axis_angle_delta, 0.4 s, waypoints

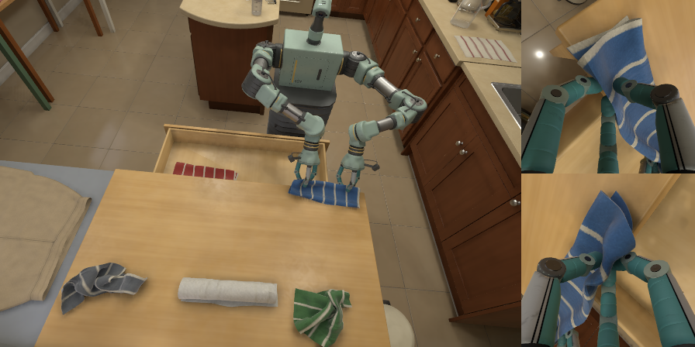R 633 6 882, 55 0 -84, -84 0 -55, 4, tips 0 -14 145, 7 5 144, -6 4 144. L 634 187 882, 55 0 -84, 84 0 55, 14, tips 0 15 146, 13 -7 146, -13 -7 146. Base. Camera 1294 -200 1848, -58 1 -82, -8 99 7

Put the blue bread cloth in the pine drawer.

right position: -0.2 0.0 0.0; rotation: 0.05 1.00 0.01 0.9; gripper: 1.6; thumb: 0.0 2.2 -1.3; index: -2.4 -1.4 -1.9; middle: 2.4 -1.4 -1.9
left position: -0.2 0.0 0.0; rotation: 0.13 0.99 -0.02 0.9; gripper: 0.8; thumb: 0.0 -0.1 0.1; index: -0.1 0.1 0.1; middle: 0.3 0.2 0.1
base: 0.0 0.0 0.0
